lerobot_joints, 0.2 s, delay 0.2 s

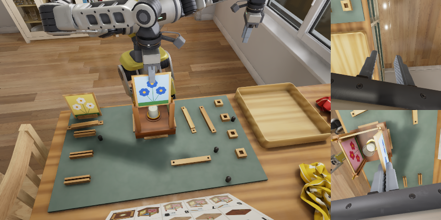R joints 125 39 -105 87 -63 99 -21, 460 -201 329, 0 0 -100, 93 -38 0, 3. L joints 126 70 -103 110 -72 105 -89, 370 329 283, 0 0 -100, -77 64 0, 36. Torso joints 411. Base. Camera 906 -411 732, -57 33 -75, 51 86 0
{"right_j1.pos": 125.3, "right_j2.pos": 38.7, "right_j3.pos": -105.1, "right_j4.pos": 86.7, "right_j5.pos": -63.5, "right_j6.pos": 99.5, "right_j7.pos": -21.4, "right_grip.pos": 3, "left_j1.pos": 125.6, "left_j2.pos": 70.2, "left_j3.pos": -103.0, "left_j4.pos": 110.1, "left_j5.pos": -71.6, "left_j6.pos": 105.3, "left_j7.pos": -88.8, "left_grip.pos": 32, "t1.pos": 411.2, "forward.pos": 0.0, "left.pos": 0.0, "turn_left.pos": 0.0}

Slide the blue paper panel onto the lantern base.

{"right_j1.pos": 121.2, "right_j2.pos": 41.0, "right_j3.pos": -106.4, "right_j4.pos": 92.0, "right_j5.pos": -66.9, "right_j6.pos": 94.2, "right_j7.pos": -19.5, "right_grip.pos": 0, "left_j1.pos": 125.6, "left_j2.pos": 70.2, "left_j3.pos": -102.9, "left_j4.pos": 110.1, "left_j5.pos": -71.6, "left_j6.pos": 105.3, "left_j7.pos": -88.8, "left_grip.pos": 32, "t1.pos": 411.2, "forward.pos": 0.0, "left.pos": 0.0, "turn_left.pos": 0.0}
